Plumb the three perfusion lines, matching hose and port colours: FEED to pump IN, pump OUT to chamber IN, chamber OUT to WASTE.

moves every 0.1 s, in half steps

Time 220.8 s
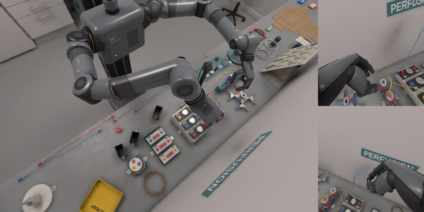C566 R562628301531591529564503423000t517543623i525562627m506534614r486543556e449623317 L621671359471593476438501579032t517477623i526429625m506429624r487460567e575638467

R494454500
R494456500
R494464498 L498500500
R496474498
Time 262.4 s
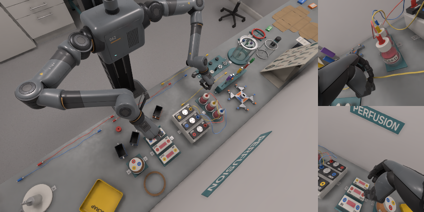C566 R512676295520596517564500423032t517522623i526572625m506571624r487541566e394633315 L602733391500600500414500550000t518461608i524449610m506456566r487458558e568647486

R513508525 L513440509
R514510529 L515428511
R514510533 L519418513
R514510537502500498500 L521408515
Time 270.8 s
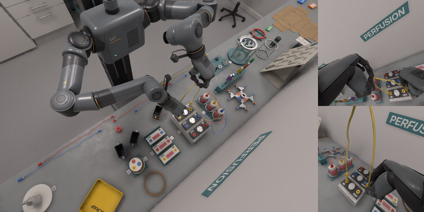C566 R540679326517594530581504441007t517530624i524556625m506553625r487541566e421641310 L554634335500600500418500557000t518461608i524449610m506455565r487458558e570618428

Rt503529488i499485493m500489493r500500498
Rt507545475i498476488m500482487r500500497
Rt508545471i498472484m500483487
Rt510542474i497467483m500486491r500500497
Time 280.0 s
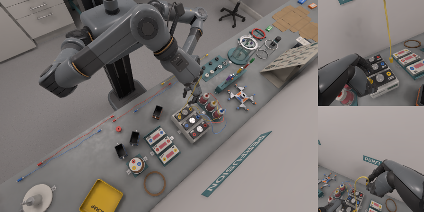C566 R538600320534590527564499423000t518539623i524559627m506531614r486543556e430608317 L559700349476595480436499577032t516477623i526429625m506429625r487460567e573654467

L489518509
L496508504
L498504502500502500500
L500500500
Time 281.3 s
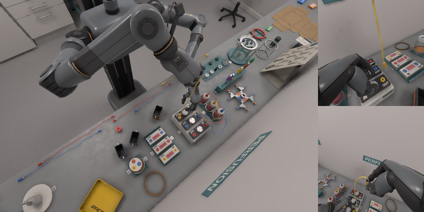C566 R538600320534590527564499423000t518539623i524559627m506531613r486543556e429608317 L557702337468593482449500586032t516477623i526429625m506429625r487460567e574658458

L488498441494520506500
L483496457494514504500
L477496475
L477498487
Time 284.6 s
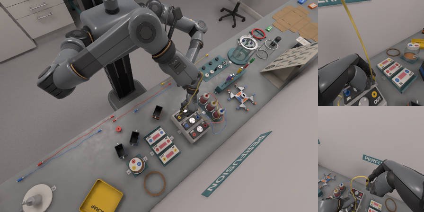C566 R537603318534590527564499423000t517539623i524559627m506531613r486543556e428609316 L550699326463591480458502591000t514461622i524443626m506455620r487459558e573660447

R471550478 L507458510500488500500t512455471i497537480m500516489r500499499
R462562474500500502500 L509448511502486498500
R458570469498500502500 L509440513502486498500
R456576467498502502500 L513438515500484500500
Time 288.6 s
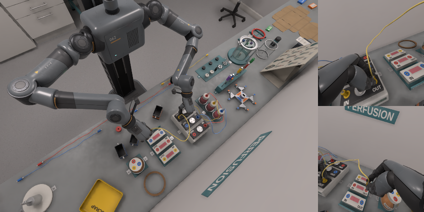C566 R504685295530593523561500421000t517539623i524558627m506531613r486543556e384634319 L552718329470592477439500579000t516463623i524444627m506459620r486457556e569669449

L500520504
L498526502
L498530504
L498534504
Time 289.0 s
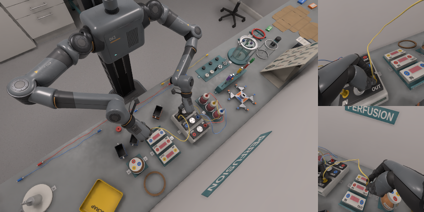C566 R504685296530593523561499421000t517539623i524558627m506531613r486543556e384634319 L552719329470592475439501579000t518461623i524442627m506466615r486457556e569671450

L500534504t508451467i497536481m500508493
Li497538481m500503498
L502532502
hold
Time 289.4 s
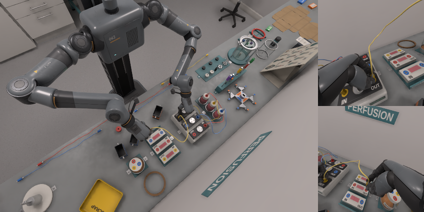C566 R504684296530593523561499421000t517539623i524558627m506531613r486543556e384634319 L552720329470592475439501579000t516458622i525440627m506468613r486457556e569671450

hold
hold
hold
L506528500
L506520502
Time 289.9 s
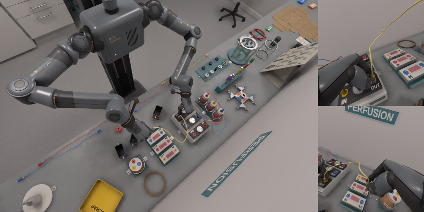C566 R504684296530593523562499421000t517539623i524558627m506531613r486543556e384634319 L552720329470592475439501579000t516458622i525440627m506468613r486457556e569671450

L506512502
L506512502
L508512504
L508520506
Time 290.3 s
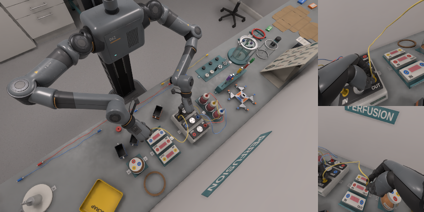C566 R504685295530593523561500421000t517539623i524558627m506531613r486543556e384634319 L552720330470592476439500579000t516458622i525439627m506468613r486457556e569671450

L508528504
L506536504
L506542504
R506504496 L508542504506498500500
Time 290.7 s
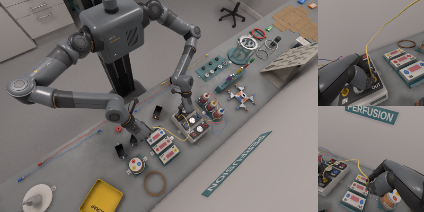C566 R504684296530593523561499421000t517539623i524558627m506531613r486543556e384634319 L552721330470592475439502579000t516458622i525439628m506468613r486457556e568672451

L506538502
hold
hold
L506522502
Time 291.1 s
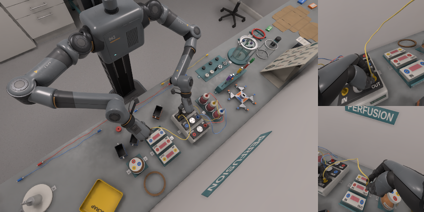C566 R504684296530593523561499421000t517539623i524558627m506531613r486543556e385634319 L552721330470592475439501579000t516457622i525439628m506468613r486457556e568672451

L504514502
L502504500
L502496500
L502496500
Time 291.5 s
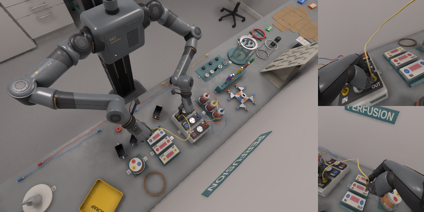C566 R504685295530593523561500421000t517539623i524558627m506531613r486543556e385634319 L552721330470593477438499579000t516457622i525439628m506468613r486457556e569671450

hold
hold
R498500500 L500496500t504475488i498522493m500501499
Lt500501500i500501500m500501500
Li500499500m500499500
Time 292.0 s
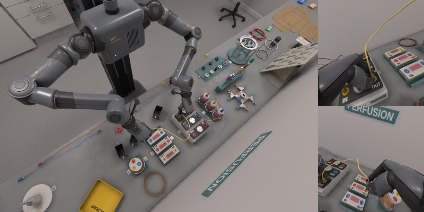C566 R504685295530593523562500421000t517539623i524558627m506531613r486543556e384634319 L552721330470593477438499579000t517459622i525437628m506469613r486457556e569671450

Lt499501500i500499500m500497501
Lt498501500i500499500m500496501
L500498500t498502500i500497500m500495502
Rt507542475 Lt498509500i501494497m500481507r500502504
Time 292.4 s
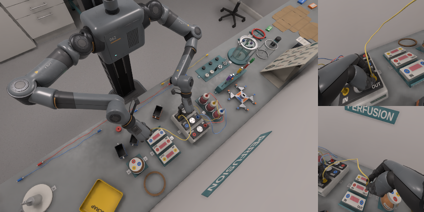C566 R504685295530593523562500421000t517539623i524558627m506531613r486543556e384634319 L552721330470593477438499579000t518459622i525435628m506467612r486457556e569671450

Lt499516501i501490495m500474509r500503506
Lt499520502i501490494m500471510r500502507
Lt500514501i501495498m500476507r500501506
Lt500505501i500500501r500500504
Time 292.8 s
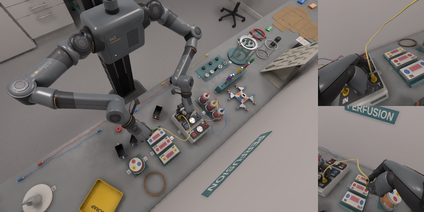C566 R504685295530593523562500421000t517539623i524559627m506531613r486543556e384634319 L552720330470593477438499579031t517477623i526426623m506435623r487460564e569671450

Lt500501500m500492502r500500503
Li500502501
hold
R502500500 Li500501500m500499500
R504500498
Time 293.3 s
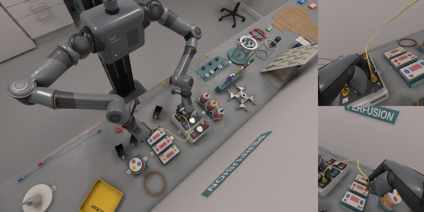C566 R504685295530593523561500421000t517539623i524559627m506531613r486543556e384634319 L552720330470593477438499579032t517477624i526428625m506430624r487460566e569671450

R516500493 L502498502
R535502484502500498500 L504496504
R558504473502500496500 L510492507
R576504463502500496500 L513488509
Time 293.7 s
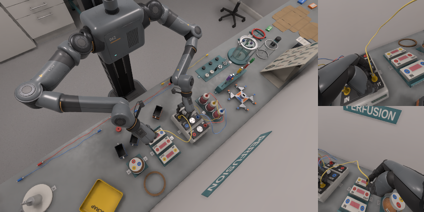C566 R512685292531592524561500421000t517539623i524559627m506531613r486543556e391639316 L553719331470593477438499579032t517477624i526429625m506429624r487460566e569670451

R589504455500500496500 L517480511e511474511
R593506454500500496500 L519472515e513470515
R587512457502500496500 L523464517e511472517
R576524463500500496500 L525460518502500500500
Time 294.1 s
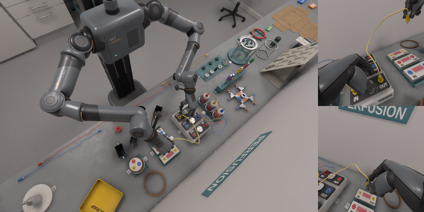C566 R532687282533591526562500422000t517539623i524559627m506531613r486543556e411646311 L557714334470593477438499579032t517477624i526429625m506429624r487460566e571665455

R556544469498502496500 L525456510
R533566480500502496500 L530454498
R517586487e522534507 L535452486
R504600494 L537452476500500498500
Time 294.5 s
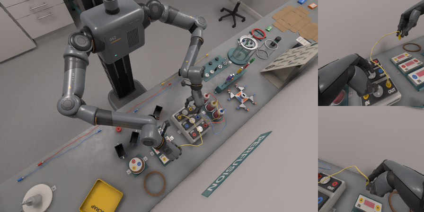C566 R541701277535590526562499421000t517539623i524559627m506531613r486543556e422653312 L564703334470593478438499579032t517477624i526429625m506429624r487460566e573659455

R500598498 L536454472
R500594500 L532460474
R500582500 L525468477
R500564502 L517480485
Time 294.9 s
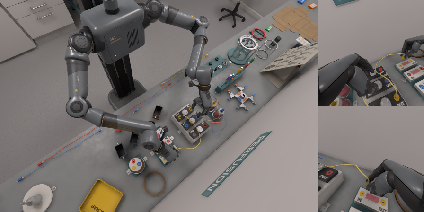C566 R541721277535590526562499421000t517539623i524559627m506531613r486543556e424662314 L571695328470593478439499579032t517477624i526429625m506429624r487460566e574655450

R500544502 L510488493498500498500
R500528502
R502512500
R500504500 L500500502
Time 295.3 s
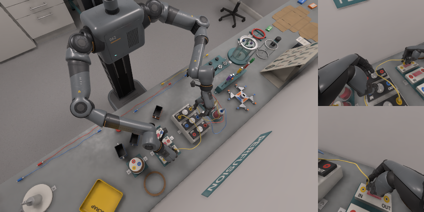C566 R541728277536590526561498421000t517539623i524559627m506531613r486543556e426666316 L572693327471593477439500579032t517477624i526429625m506429624r487460566e574654449

hold
hold
hold
hold
R504504504
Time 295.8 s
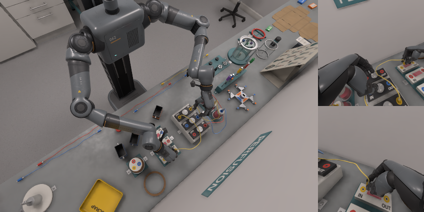C566 R541728277536590526561498421000t517539623i524559627m506531613r486543556e426666316 L572693327471593477439500579032t517477624i526429625m506429624r487460566e574654449

R508510506
R510514509
R511514511
R508512508
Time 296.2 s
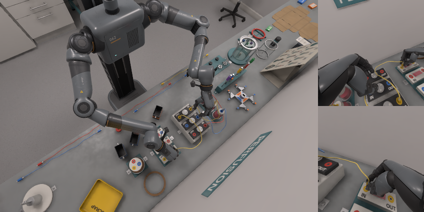C566 R543731279535590526561499421000t517539623i524559627m506531613r486543556e428668317 L572693327471593477438500579032t517477624i526429625m506429624r487460566e574654449

R502510504
R500512500
R500514500
R500516500
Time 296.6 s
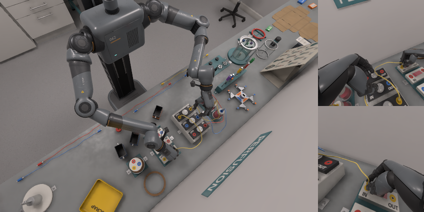C566 R543733279536590526561498421000t517539623i524559627m506531613r486543556e429669318 L572693327471593477438500579032t517477624i526429625m506429624r487460566e574654449

R498522502 L500500498
R496528502e502504502
R496536502
R498540500t508546468i497462481
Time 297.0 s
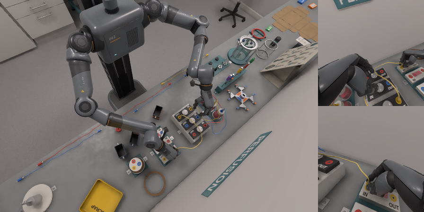C566 R543735280537589525561497421000t517540623i525559627m506531613r486543556e429669318 L572693328471593477438501579032t517477624i526429625m506429624r487460566e574654449

R498544500 L504504496
hold
hold
R498532500
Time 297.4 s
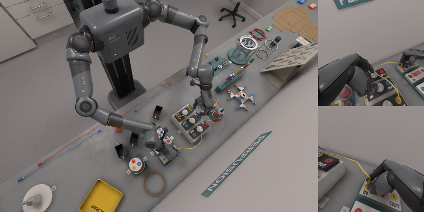C566 R543735280537589525561497421000t516542622i525560627m506531613r486543556e429670318 L572693328471593477439501579032t517477624i526429625m506429624r487460566e574654449

hold
hold
R500532502
hold
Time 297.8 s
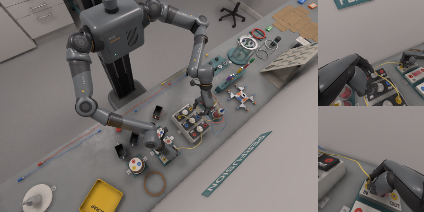C566 R543735280537589525561497421000t516542622i525561627m506531613r486543556e429670318 L572693328471593477439501579032t517477624i526429625m506429624r487460566e574654449

R500538502
R500542502
R500540502
hold
hold
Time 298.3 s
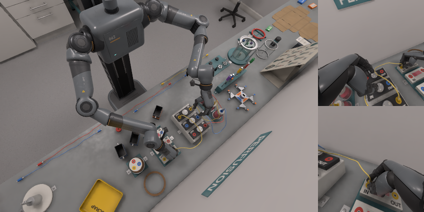C566 R543736280537589525561497421000t516543621i525561628m506532614r486543556e429671319 L572693328471593477439501579032t517477624i526429625m506429624r487460566e574654449

R500524500
R498514500
R498506500
R500498500
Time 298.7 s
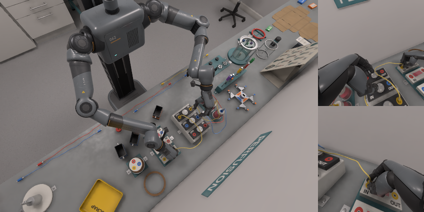C566 R543736280536590526561498421000t516543621i525561628m506532614r486543556e429670318 L573693327471593477438500579032t517477624i526429625m506429624r487460566e574654449

R498496500500500500500 L498500498
hold
hold
hold
Rt504524489i498478493m500498499 L502492508
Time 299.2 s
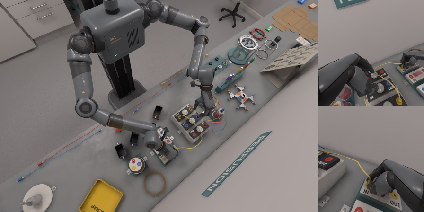C566 R543736280536590526561498421000t516543621i525561628m506532614r486543556e429670318 L572693327471593477438500579032t517477624i526429625m506429624r487460566e574654449

Rt500499500i500499500m500499500 L503484518502498498500
Ri500501500m500501500 L504470534504498496500
R498498500t499499499i500501500m500502500 L507456547504498494500
R496494498t498499499i500501499m500504500 L510446559506496492500
